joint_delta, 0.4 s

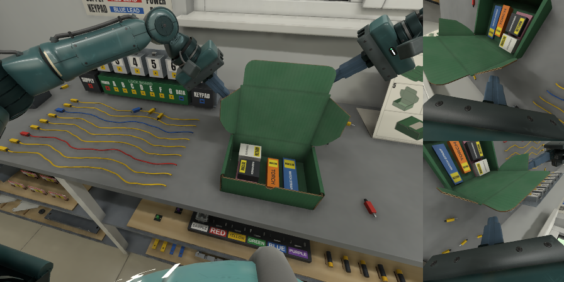R joints 109 38 -101 69 -49 65 -148, 610 -147 249, 23 62 -75, 4 77 64, 0. L joints 91 44 -81 89 107 -62 55, 562 106 196, 26 -61 -75, -11 75 -65, 0. Torso joints 255. Base. Head 15 43. Camera 110 21 448, 71 19 -68, 26 -97 0

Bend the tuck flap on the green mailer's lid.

R547404511443526532535500 L500500500500500500500500 B500500500
